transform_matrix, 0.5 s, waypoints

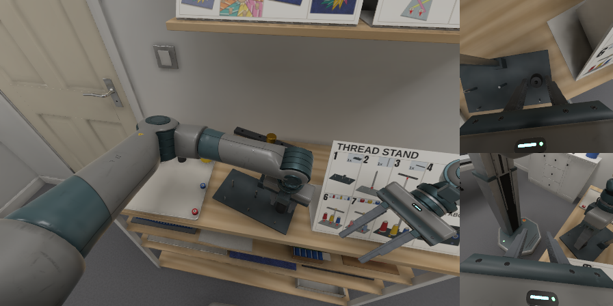R 332 -270 146, -35 69 -64, 89 45 0, 49. L 486 -133 44, 19 -8 -98, -40 -92 0, 48. Base. Head 6 45. Camera 136 5 627, 70 8 -71, 10 -99 0
right matrix: -0.289 0.892 -0.349 0.332 0.569 0.452 0.686 -0.270 0.770 0.000 -0.638 0.146; gripper: 0.049
left matrix: 0.896 -0.400 0.194 0.486 -0.391 -0.916 -0.083 -0.133 0.211 -0.002 -0.978 0.044; gripper: 0.048
base: 0.000 0.000 0.000
head: 0.104 0.786

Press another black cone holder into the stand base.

right matrix: -0.288 0.892 -0.349 0.332 0.570 0.452 0.686 -0.270 0.770 -0.001 -0.638 0.146
left matrix: 0.896 -0.399 0.193 0.496 -0.391 -0.917 -0.082 -0.112 0.210 -0.002 -0.978 0.089
